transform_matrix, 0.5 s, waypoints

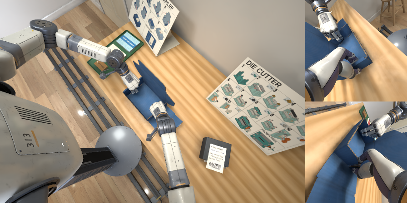R 459 -85 29, 36 2 -93, -1 100 2, 0, tips 15 39 124, 24 50 126, 8 52 124, -10 43 56, -22 42 51. L 418 127 35, -1 10 -100, 0 100 10, 7, tips 15 -32 125, 23 -56 124, 5 -52 124, -10 -44 55, -22 -41 51. Base. Camera 345 -238 798, 15 28 -95, 77 -64 -7
right matrix: -0.934 -0.007 0.357 0.459 0.000 1.000 0.018 -0.085 -0.357 0.017 -0.934 0.029; gripper: 0.000; thumb: 0.015 0.039 0.124; index: 0.024 0.050 0.126; middle: 0.008 0.052 0.124; ring: -0.010 0.043 0.056; little: -0.022 0.042 0.051
left matrix: -1.000 -0.004 -0.006 0.418 -0.005 0.995 0.099 0.127 0.006 0.099 -0.995 0.035; gripper: 0.007; thumb: 0.015 -0.032 0.125; index: 0.023 -0.056 0.124; middle: 0.005 -0.052 0.124; ring: -0.010 -0.044 0.055; little: -0.022 -0.041 0.051
base: 0.000 0.000 0.000

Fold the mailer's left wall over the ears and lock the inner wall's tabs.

right matrix: -0.938 -0.005 0.345 0.460 -0.001 1.000 0.011 -0.086 -0.345 0.010 -0.938 0.020; thumb: 0.023 0.077 0.102; index: 0.018 0.029 0.115; middle: 0.004 0.037 0.115; ring: -0.011 0.043 0.056; little: -0.022 0.042 0.050
left matrix: -1.000 -0.012 -0.015 0.418 -0.014 0.996 0.093 0.129 0.014 0.093 -0.996 0.013; gripper: 0.000; thumb: 0.017 -0.045 0.121; middle: 0.005 -0.049 0.123; ring: -0.011 -0.043 0.056; little: -0.021 -0.041 0.051
